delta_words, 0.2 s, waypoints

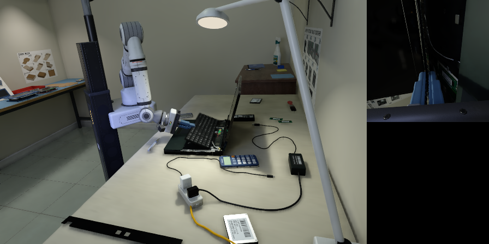R 2 435 1092, 93 37 4, -37 92 9, 3. Base. Camera 505, -3 35 94, 100 9 0

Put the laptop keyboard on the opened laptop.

R down 2 away 1 tipnear 1 close 3 B500500500
